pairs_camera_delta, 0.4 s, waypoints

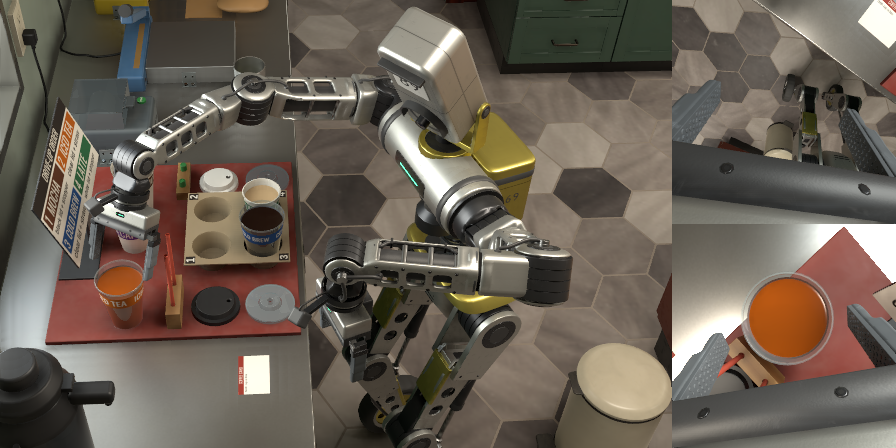R -406 73 1764, -20 91 37, -90 -32 30, 110. L 9 201 1525, -3 71 70, -40 -65 65, 110. Base. Camera 1461, 3 -71 -70

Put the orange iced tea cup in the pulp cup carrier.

R: position x=-10 y=+39 z=+19 | L: position x=+0 y=+0 z=+0 | base forward=+0 left=+0 turn_left=+0.0
